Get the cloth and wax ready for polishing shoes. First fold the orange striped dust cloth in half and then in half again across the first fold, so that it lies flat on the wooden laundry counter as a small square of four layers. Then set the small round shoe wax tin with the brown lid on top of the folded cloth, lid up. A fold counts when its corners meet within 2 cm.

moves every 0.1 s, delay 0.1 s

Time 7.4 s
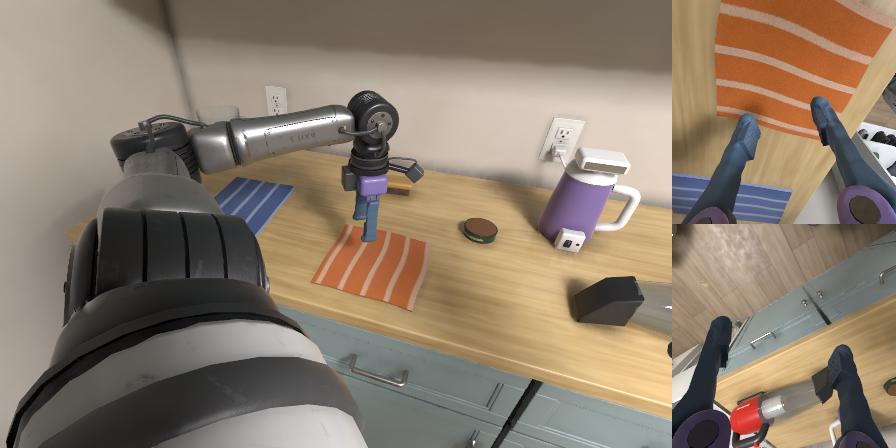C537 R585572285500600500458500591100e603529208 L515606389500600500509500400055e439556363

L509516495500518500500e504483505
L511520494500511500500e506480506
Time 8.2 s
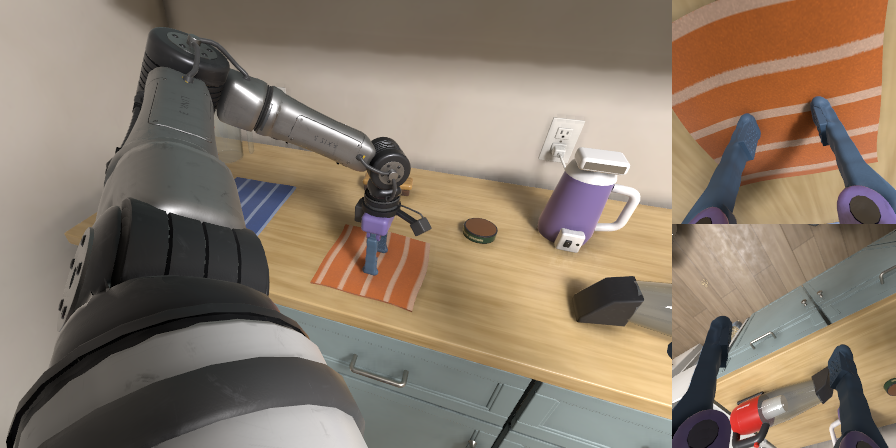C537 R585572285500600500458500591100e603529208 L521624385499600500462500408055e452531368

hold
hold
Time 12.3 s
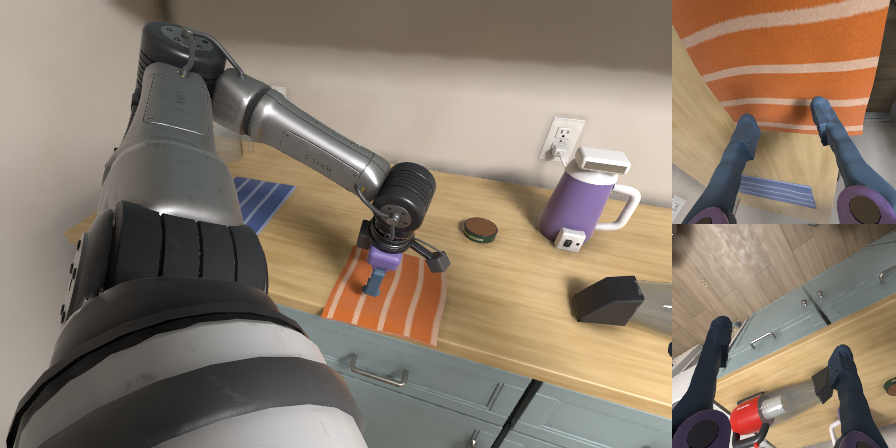C537 R585572285500600500458500591100e603529208 L517614366491594532475529408055e451530368

L489501503501496501500e489512497
L491502500501497501500e490512498
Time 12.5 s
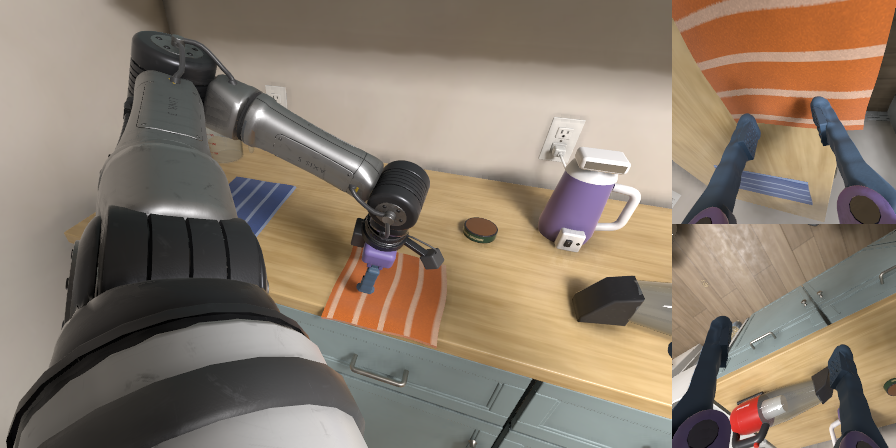C537 R585572285500600500458500591100e603529208 L515614367490594532477529407055e448532367

L493502497500497501500e491515498
Re500500500 L495502496500498500500e492517498
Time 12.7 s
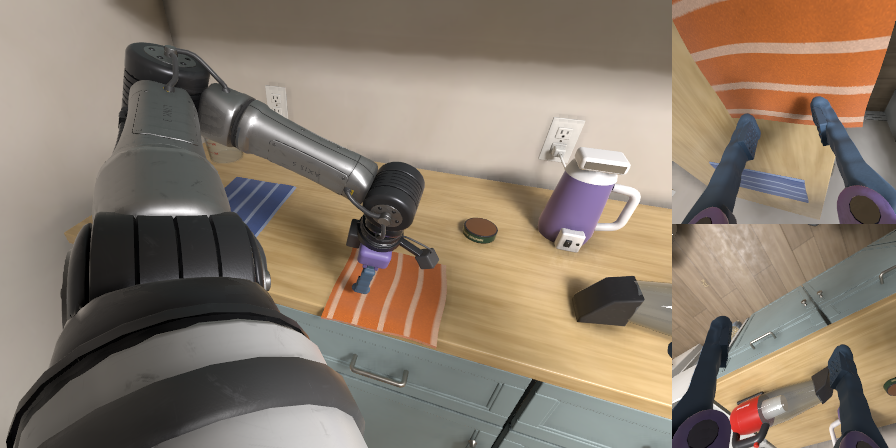C537 R585572285500600500458500591100e603529208 L513614367488594532480530407055e446535367

L498504495500499500500
L502504493
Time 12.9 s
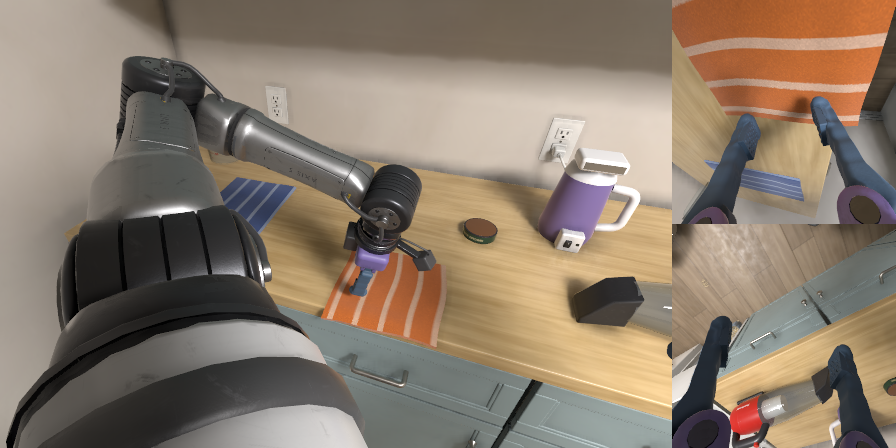C537 R585572285500600500458500591100e603530208 L511615366488594532482530406055e444538366

L504504491e501521501
L507502491500502500500e505518501
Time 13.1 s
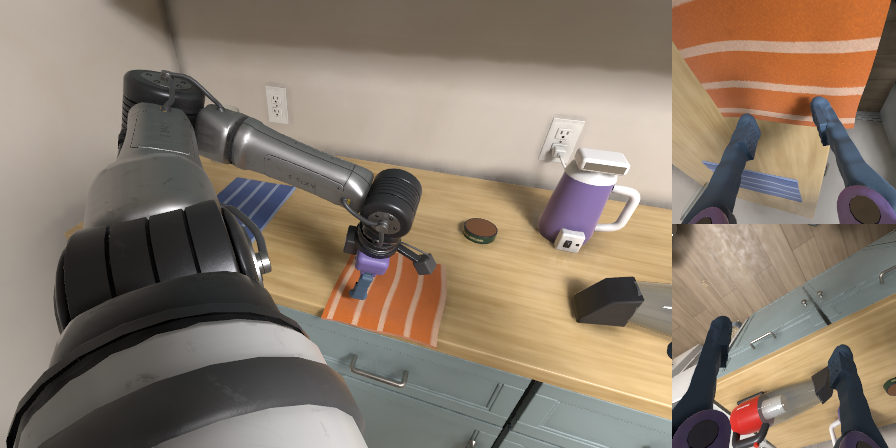C537 R585572285500600500458500591100e603530208 L512616365488594532482530406055e444542366

L509500491501503500500e508518501
L509501490501503500500e509517501
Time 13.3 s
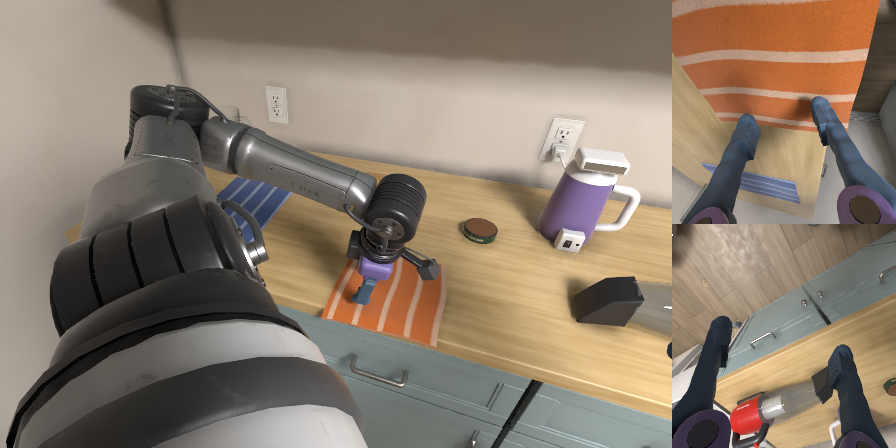C537 R585572285500600500458500591100e603530208 L513616363488594532481530406055e445546366

L511500490501503500500e511512503
L511499491501504500500e511510503
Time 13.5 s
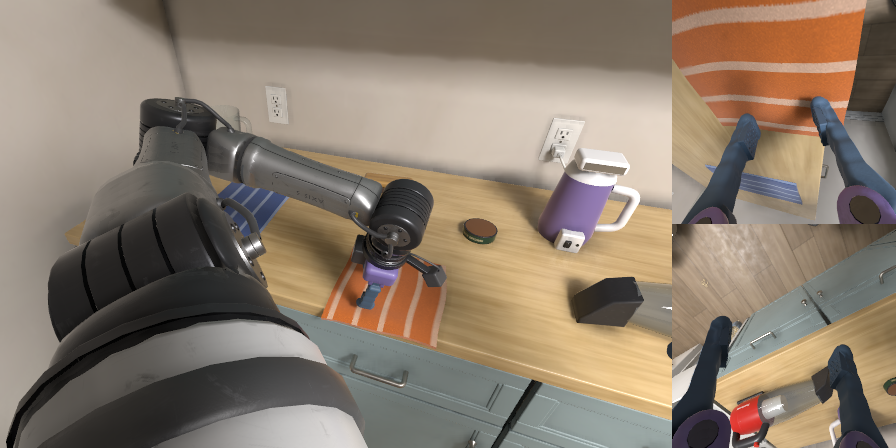C537 R585572285500600500458500591100e603530208 L515617360489594533479530407055e447551367

L511497493501504500500e512509502
L510497493502504500500e512508502
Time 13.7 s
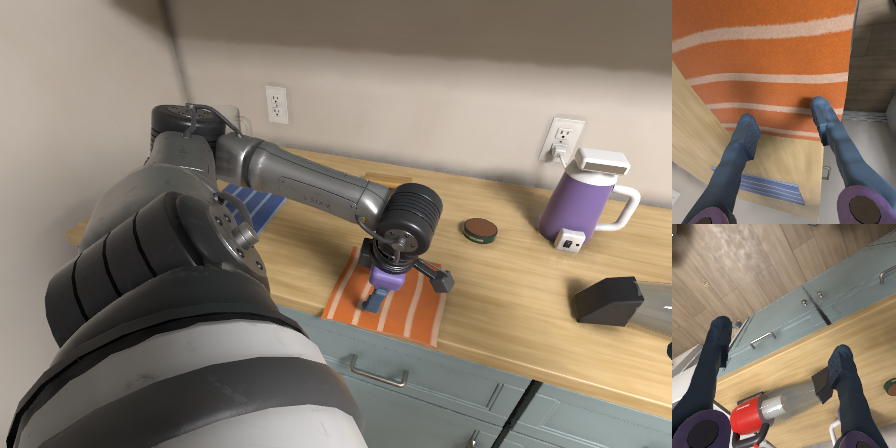C537 R585572285500600500458500591100e603530208 L518616358490593534476531408055e449552367

L510497494502504500500e512506502
L509497495502503500500e511505502
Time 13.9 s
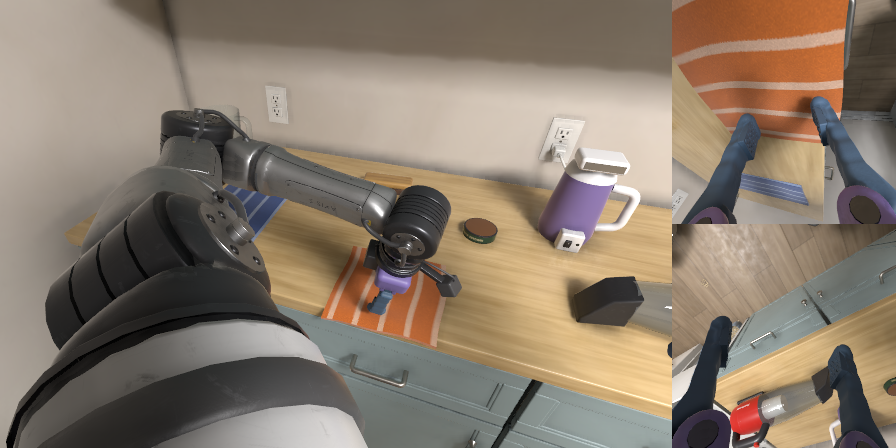C537 R585572285500600500458500591100e603530208 L520615357491593536473533409055e452554368

L507497497502502500500e509503502
L506498497501502500500e507501502
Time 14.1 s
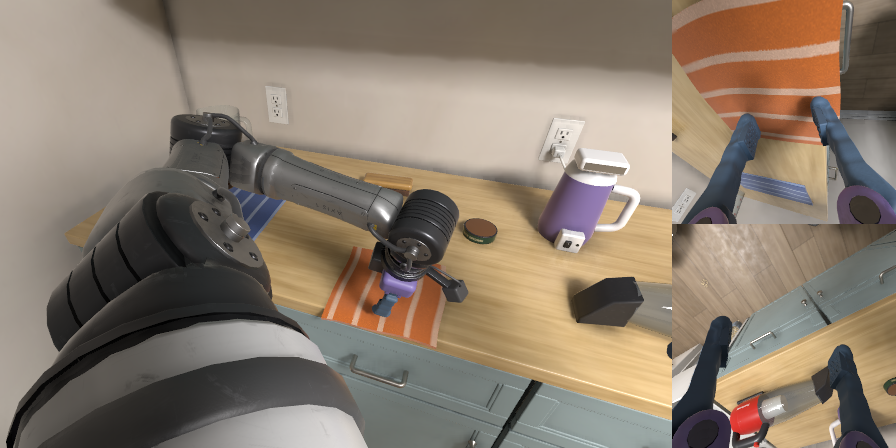C537 R585572285500600500458500591100e603530208 L522615356491592538471534411055e455556368

L504498498501502500500
L502499499
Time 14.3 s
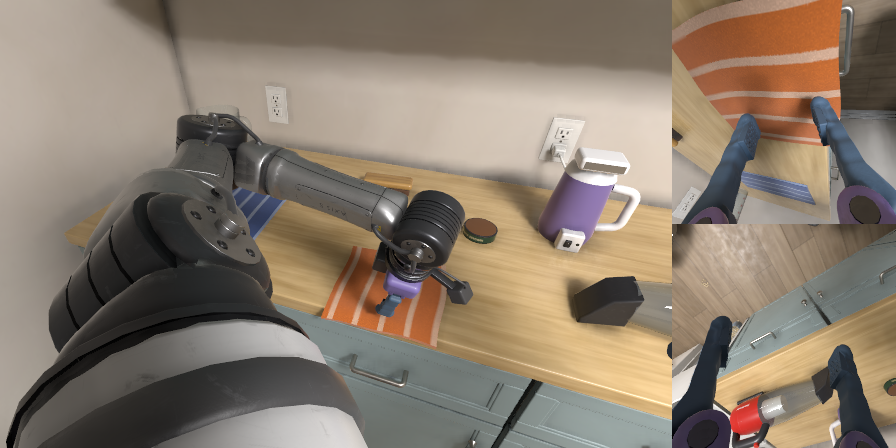C537 R585572285500600500458500591100e603530208 L524614355492592539469535411055e456556369

hold
hold
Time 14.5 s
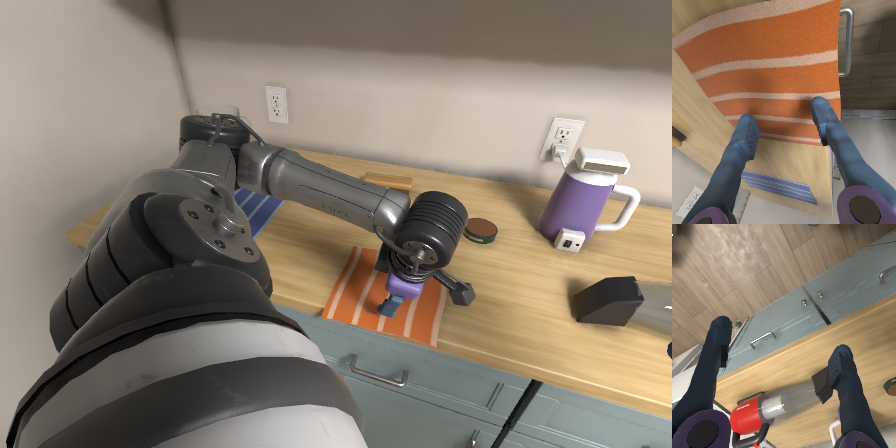C537 R585572285500600500458500591100e603530208 L524614355492592539469535412055e457556369

L498504488507499502500
L496508477514497503500
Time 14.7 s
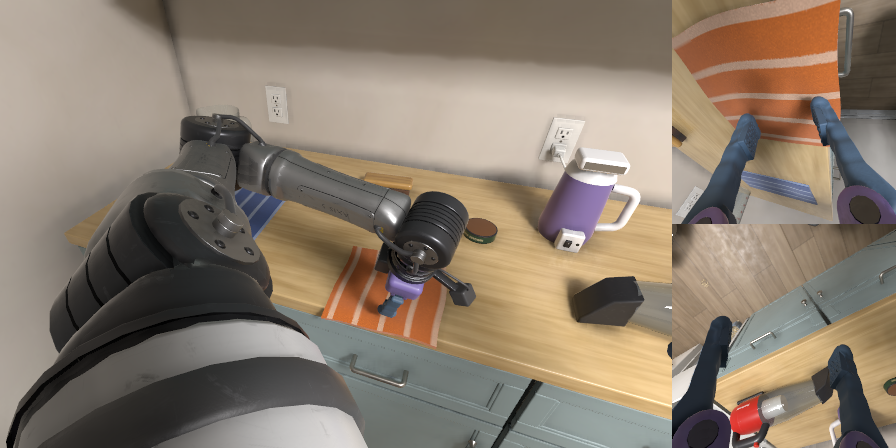C537 R585572285500600500458500591100e603530208 L524614355492592539469535412055e457556369

L498507479513497502500e530520500
L499505486510498501500e527503503
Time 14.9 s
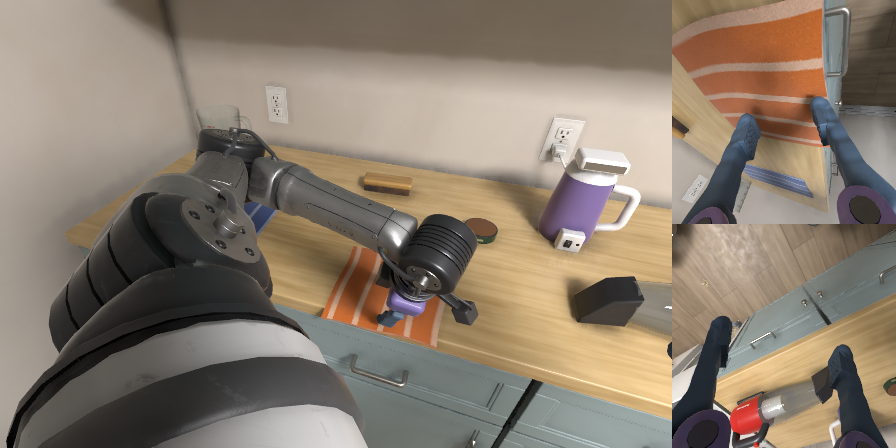C537 R585572285500600500458500591100e603530208 L523616350490587549469544415055e463563368

L500504487508498500500e532491504
L499504488507498501500e537481505
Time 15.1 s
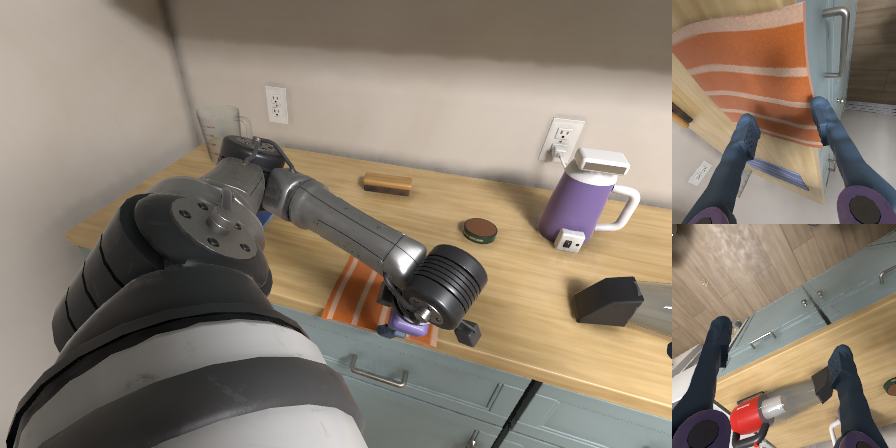C537 R585572285500600500458500591100e603530208 L523617347488584554470549418055e469564369

L499507492510498500500e542479503
L499513493514499497500e552481498
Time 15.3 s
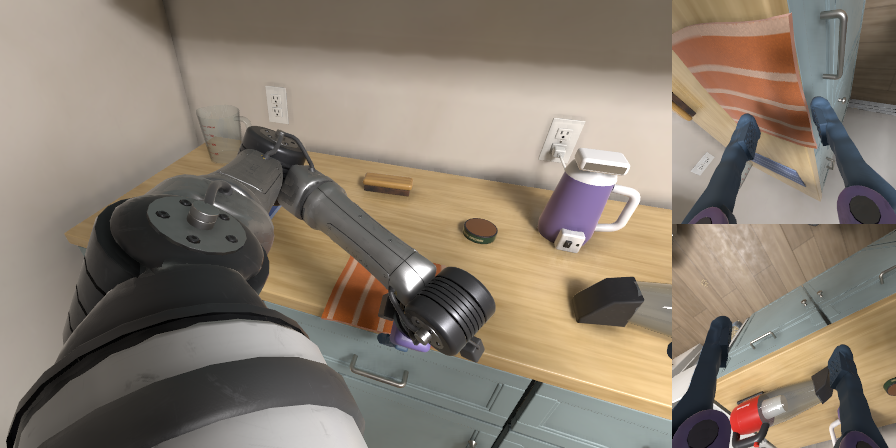C537 R585572285500600500458500591100e603530208 L523618344487579560471555421055e478560370

L500515496516499495500e558483492
L500513501517499495500e556486488
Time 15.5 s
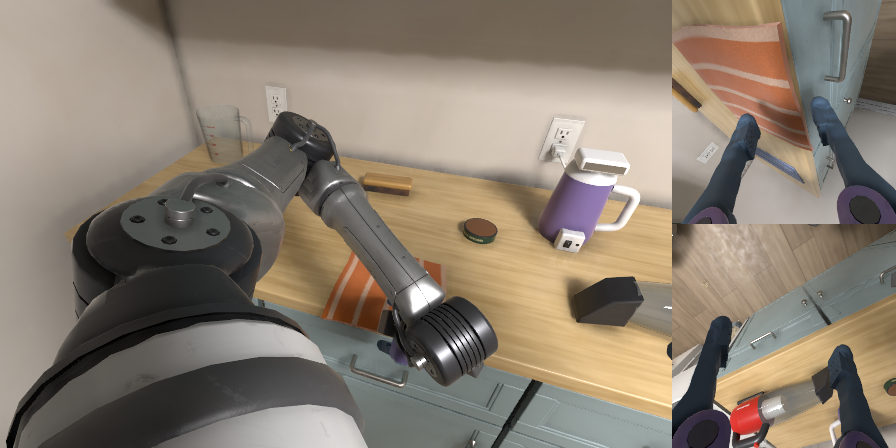C537 R585572285500600500458500591100e603530208 L523620342489573568474564428055e489556369

L500509505516500495500e554486482
L501505507516500494500e553485478
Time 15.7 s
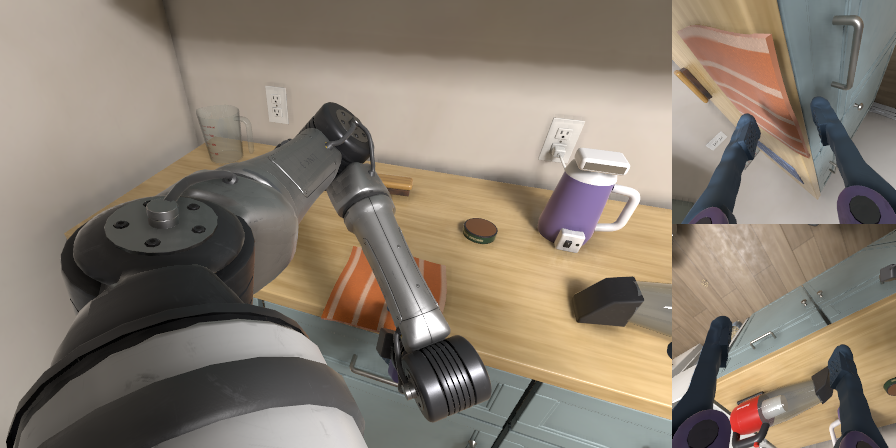C537 R585572285500600500458500591100e603530208 L523623342491563577477574437055e502553367

L501502505511500496500e537490482
L501500502504500498500e513498492
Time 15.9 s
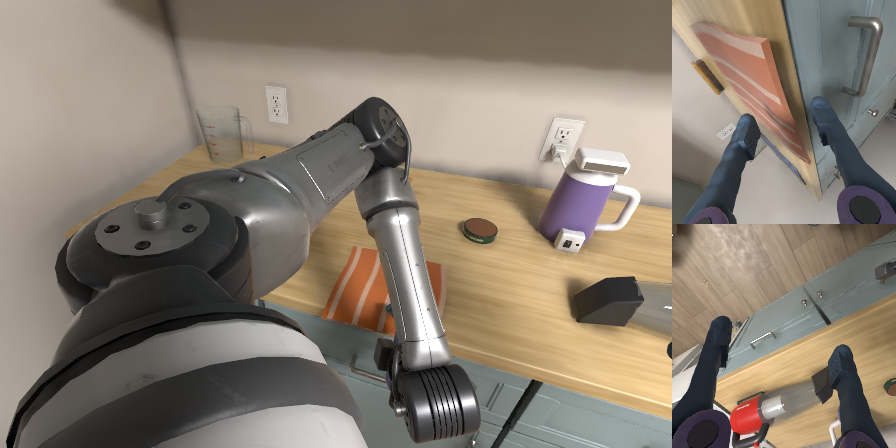C537 R585572285500600500458500591100e603530208 L524625344495553584481582447055e514549362

hold
L499500500
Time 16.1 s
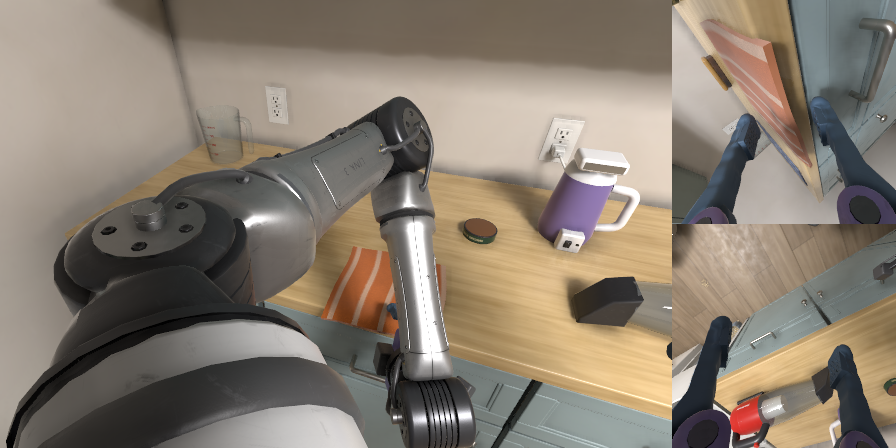C537 R585572285500600500458500591100e603530208 L524625345496550587482585450055e517549360

L500500500500499501460
L500500500500500501460
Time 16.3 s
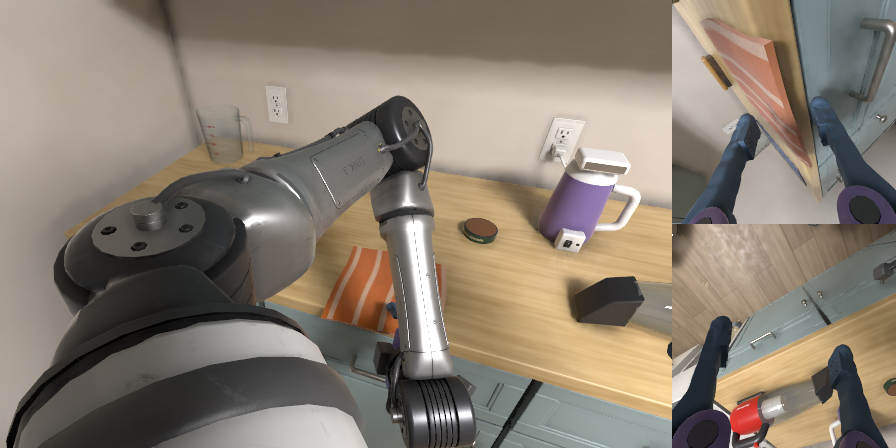C537 R585572285500600500458500591100e603530208 L524624344496550586482585450055e517548360

L500500500500500500460
L500500500500500500460
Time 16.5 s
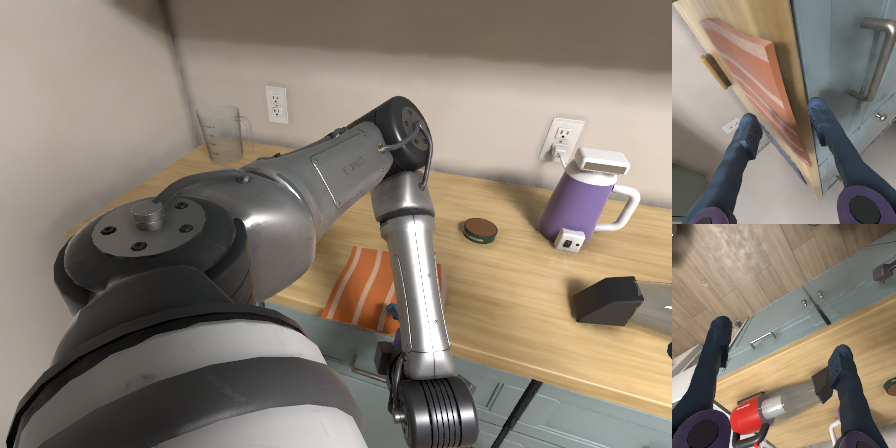C537 R585572285500600500458500591100e603530208 L524624345495550586482585450041e517548360

hold
hold
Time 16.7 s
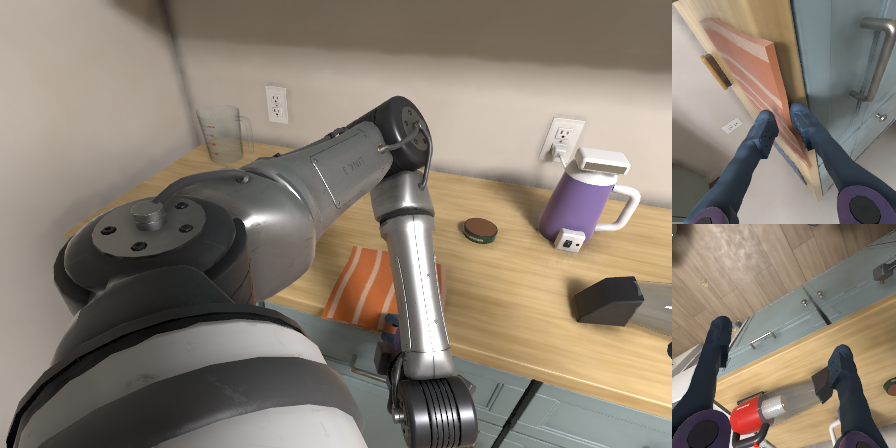C537 R585572285500600500458500591100e603530208 L524624345495550586482585450015e517548360

hold
hold
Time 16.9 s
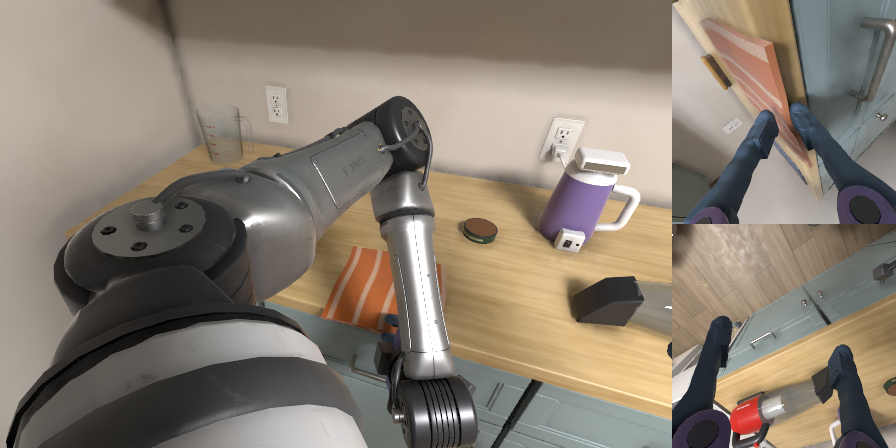C537 R585572285500600500458500591100e603530208 L524624345495550587482585450015e517549360

hold
hold
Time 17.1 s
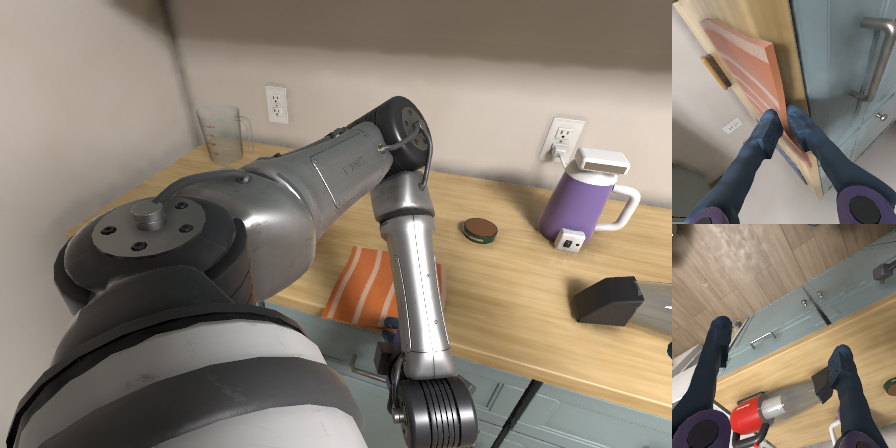C537 R585572285500600500458500591100e603530208 L524624345495550587482585450002e517549360

hold
L499497501494500502500
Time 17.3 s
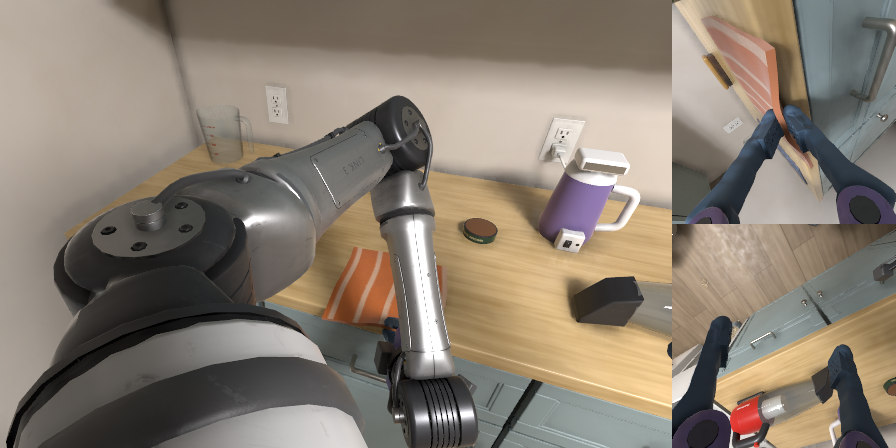C537 R585572285500600500458500591100e603530208 L524624345495550587482585450002e517548360

L500489502486500505500
L502484507482500507500
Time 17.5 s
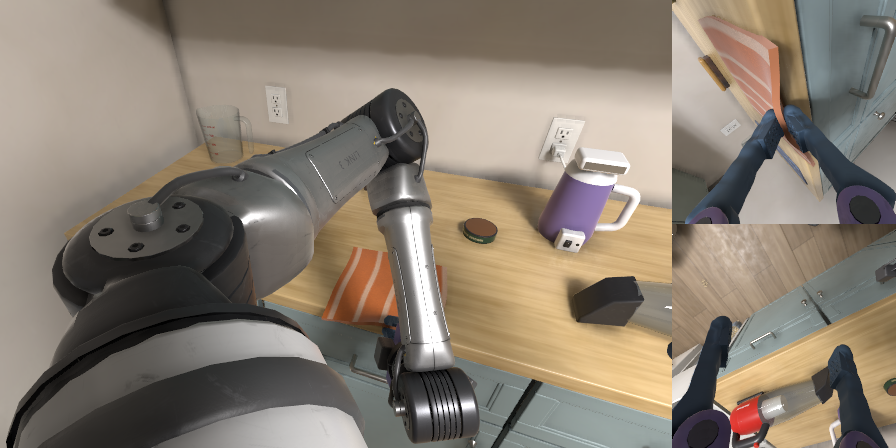C537 R585572285500600500458500591100e603530208 L524623345495552585481583448002e515547361

L504483512482500507500
L506484516482500506500e447477515
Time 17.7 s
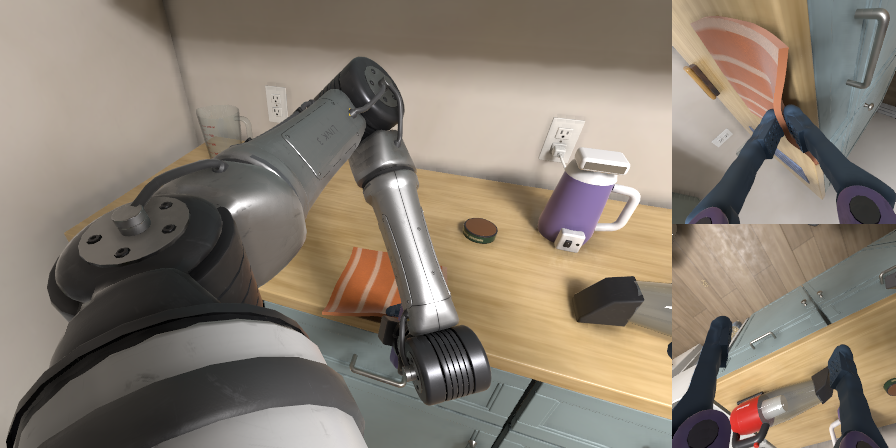C537 R585572285500600500458500591100e603530208 L525619347491566575476571434002e507539365

L508486520482500506500e442492513
L509488525482500506500e445501509
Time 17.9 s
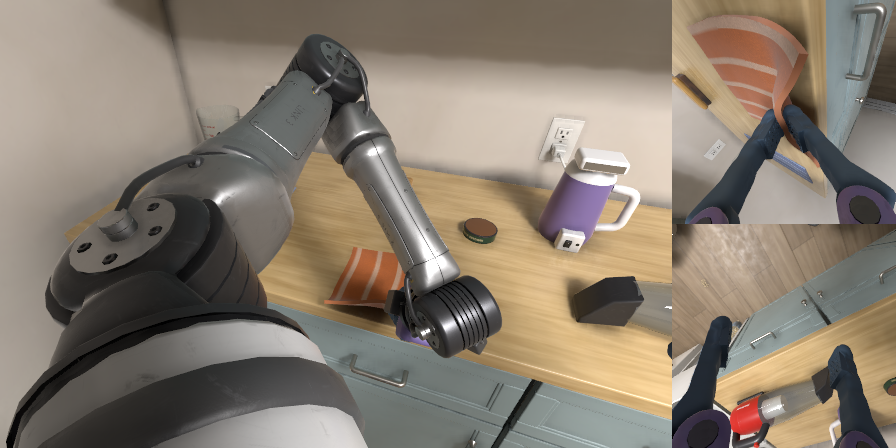C537 R585572285500600500458500591100e603530208 L526615351487575565473560425002e495533369

L509491528483500506500e455506505
L510493529483500507500e469508502
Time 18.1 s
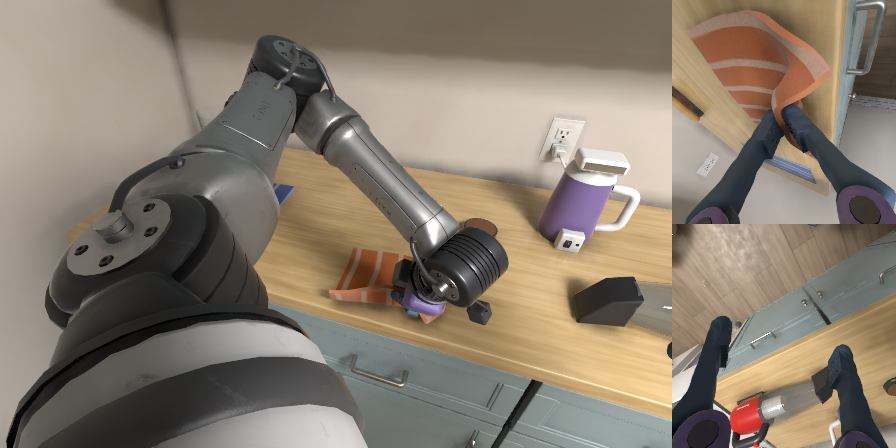C537 R585572285500600500458500591100e603530208 L528614355484581557471551419002e483533371

L510496530482501507500e482504500
L511498530482501506500
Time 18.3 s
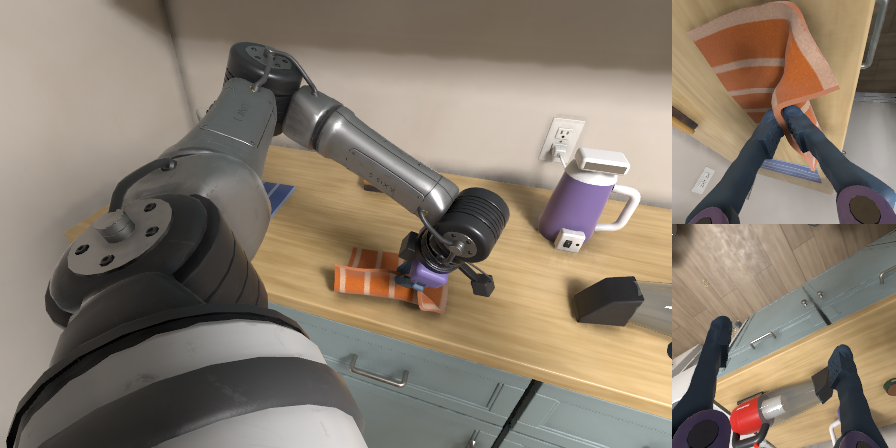C537 R585572285500600500458500591100e603530208 L530612363478588542469534412002e476535372

L510501529483500506500
L509504526483500506500
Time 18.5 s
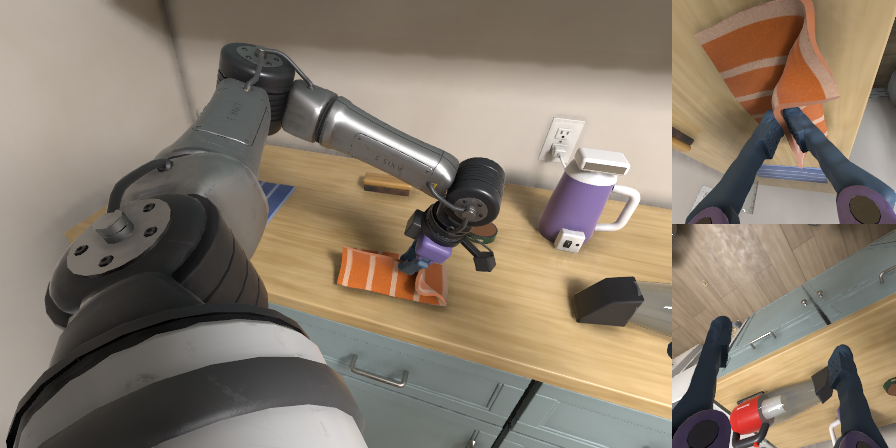C537 R585572285500600500458500591100e603530208 L533612370474592529467520408002e473535372

L509506524482501506500
L507508521482501506500
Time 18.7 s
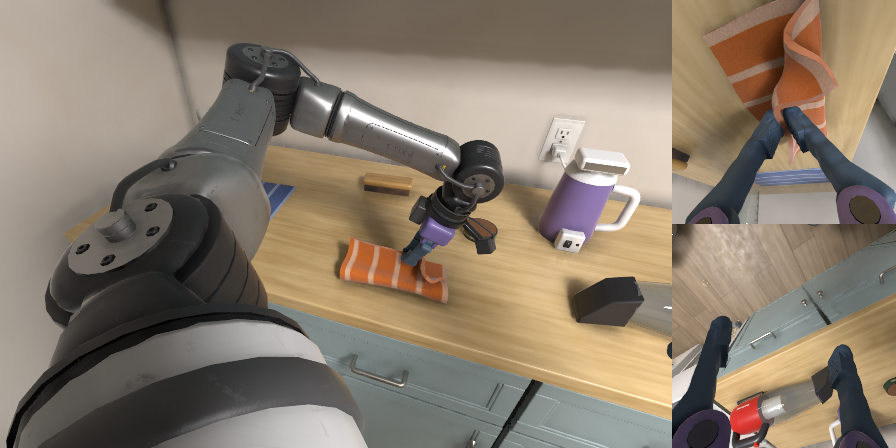C537 R585572285500600500458500591100e603530208 L534612374471594520467509406002e475535372

L506510517483501506500
L505511512483500506500
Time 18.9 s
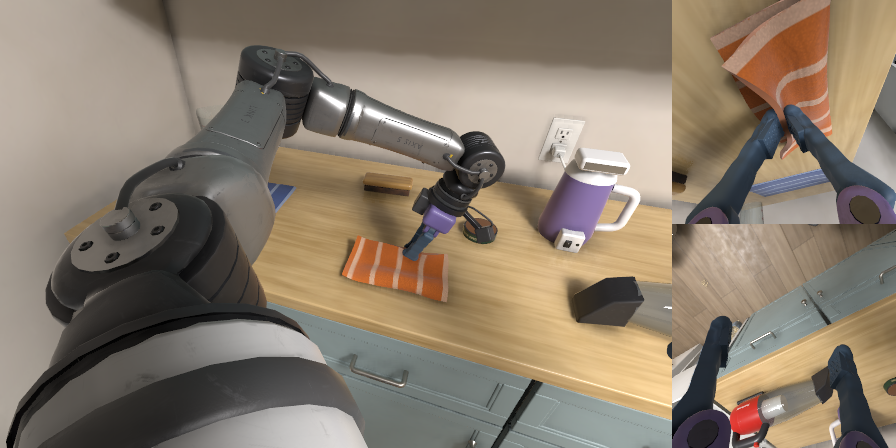C537 R585572285500600500458500591100e603530208 L536614379466594506466494406002e479536372

L503512508483500506500
L501509505488500504500
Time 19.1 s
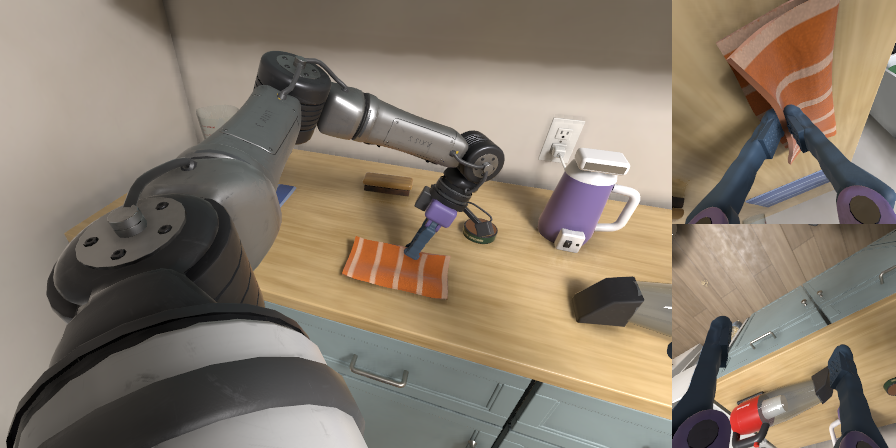C537 R585572285500600500458500591100e603530208 L538617382461591490467476409002e485537371

hold
hold
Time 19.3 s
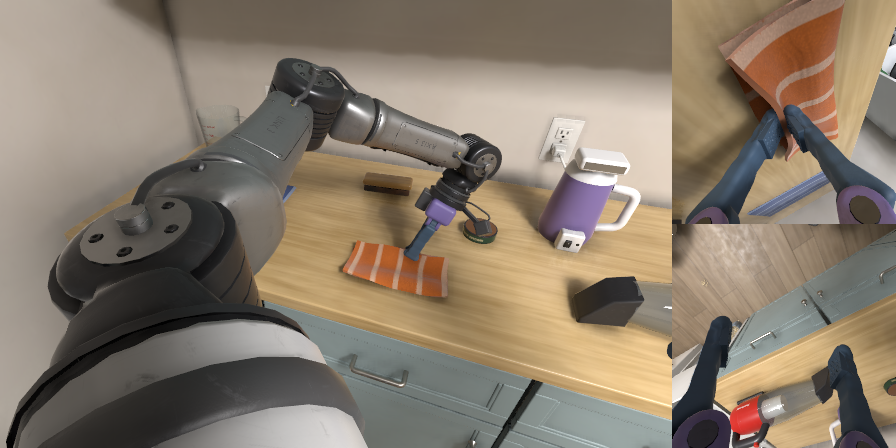C537 R585572285500600500458500591100e603530207 L538619383458589484468469411002e489540371

hold
hold
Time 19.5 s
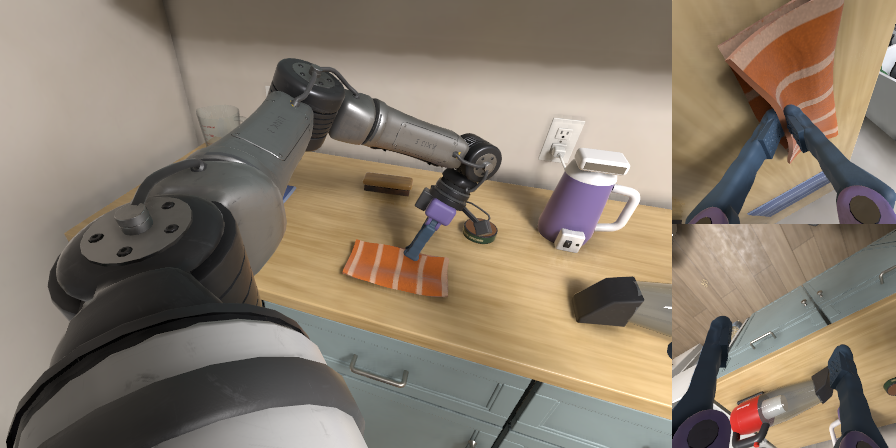C537 R585572285500600500458500591100e603530208 L538619383459590484468469411002e489540371

hold
L500500500
hold
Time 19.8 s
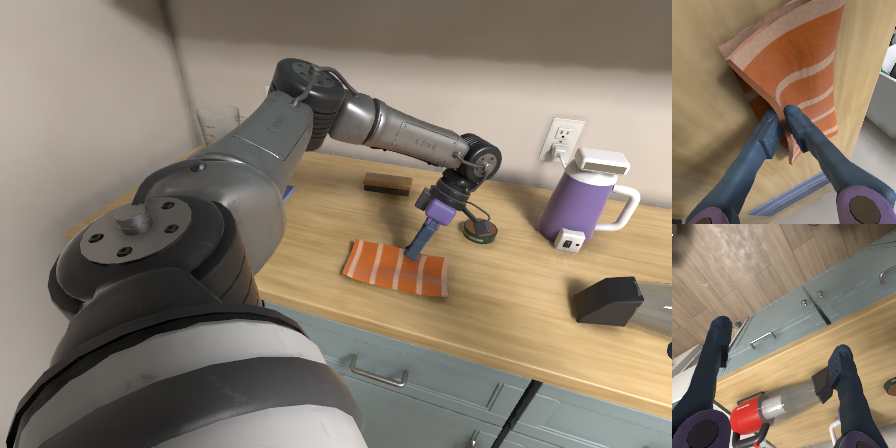C537 R585572285500600500458500591100e603530208 L538619383459590484468469410002e489540371

hold
hold
